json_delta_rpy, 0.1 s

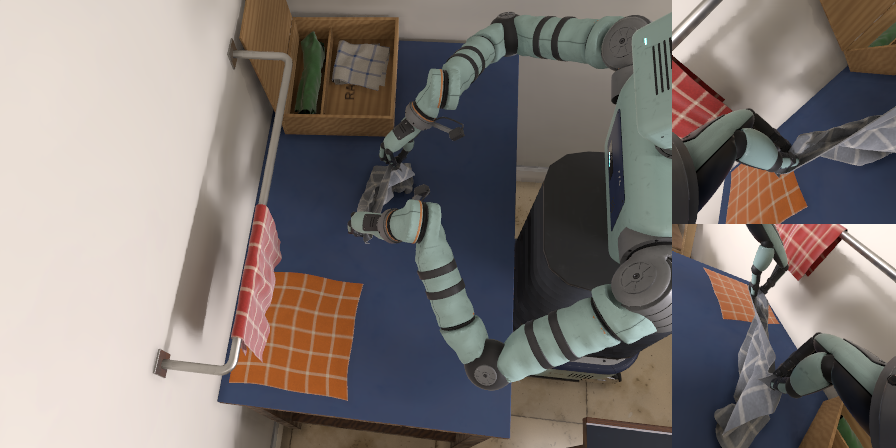R 512 -75 155, 5 13 -99, 86 49 11, 0, tips 11 31 105, 14 42 105, 3 42 105. L 562 91 164, 10 -15 -98, -99 5 -11, 0, tips 12 -29 106, 15 -41 105, 2 -42 106. Base. Camera 453 565 1364, 13 -37 -92, -99 -12 -9

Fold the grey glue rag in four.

{"right": {"position": {"x": 7.6, "y": -2.9, "z": 7.3}, "rotation": {"roll": 0.5, "pitch": -0.4, "yaw": 1.4}}, "left": {"position": {"x": 4.3, "y": -0.3, "z": 6.8}, "rotation": {"roll": 0.0, "pitch": -0.4, "yaw": 0.7}}}
